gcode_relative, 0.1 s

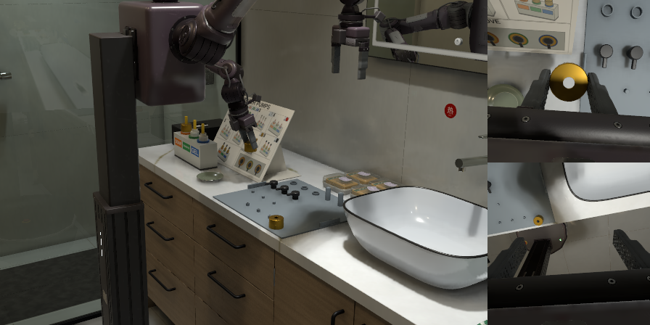R 460 -318 499, 0 0 -100, 0 -100 0, 110. L 443 238 162, 35 3 -94, 8 -100 0, 45. Base. Camera -519 -1685 746, 42 86 -29, 90 -44 0

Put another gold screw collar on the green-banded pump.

T2 G91 G1 X-5.9 Y23.5 Z6.6 A-0.1 B0.0 C2.1 S39.0
